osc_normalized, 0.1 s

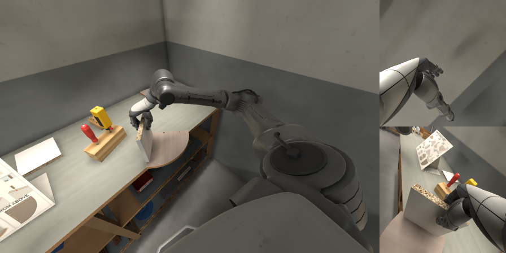R 581 -91 163, -3 6 -100, 44 90 4, 12, tips 16 35 134, 24 64 135, 6 64 136, -11 63 131. L 643 497 471, 69 32 -65, -68 -2 -73, 104, tips 9 10 133, 25 -112 135, 7 -113 135, -11 -113 131. Base. Head -33 45. Camera 123 -43 592, 59 -38 -71, -54 -84 0

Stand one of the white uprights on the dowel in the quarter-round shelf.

[-0.001, -0.001, -0.016, 0.000, 0.000, 0.000, 1.00, 0.013, 0.054, -0.044, -0.007, -0.035, -0.022, 0.000, -0.019, -0.010, 0.000, -0.009, -0.003, 0.000, 0.000, 0.000, 0.000, 0.000, 0.000, -1.00, 0.000, 0.000, 0.000, 0.000, 0.000, 0.000, 0.000, 0.000, 0.000, 0.000, 0.000, 0.000, 0.000, 0.000, 0.000, 0.000, 0.000]
